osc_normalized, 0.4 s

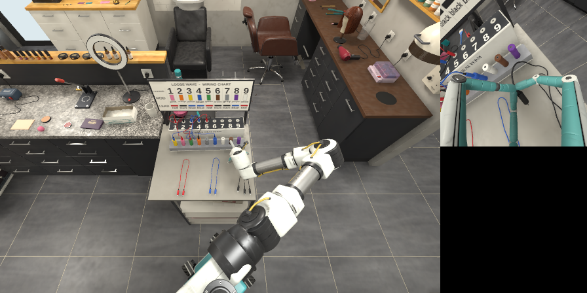R 431 -536 1011, 49 -40 -77, -80 14 -58, 0, tips 0 0 166, 8 6 166, -7 4 166. Base. Head -42 57. Camera 24 -58 2044, 40 -35 -85, -66 -75 0

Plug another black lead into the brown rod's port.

[0.271, -0.257, 0.186, -0.297, -0.326, 0.057, 0.99, 0.000, 0.001, -0.006, 0.000, 0.000, 0.000, 0.006, 0.000, -0.006, 0.000, 0.000, 0.000, 0.000, 0.000]
